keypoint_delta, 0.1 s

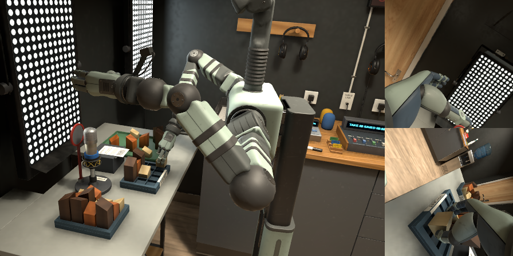R -83 639 1176, -31 95 7, -22 0 -97, 33, tips 12 16 104, 20 62 105, 5 62 106, -8 36 47. L -224 195 776, -36 9 93, 93 4 36, 81, tips 13 10 103, 18 -89 104, 3 -89 105, -11 -90 102. Base. Camera 710, 3 38 92, 100 -7 0

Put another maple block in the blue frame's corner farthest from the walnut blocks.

R501510502493499484500499512t501516496i499492499m500492498r500500500 L500500500500500500500500500
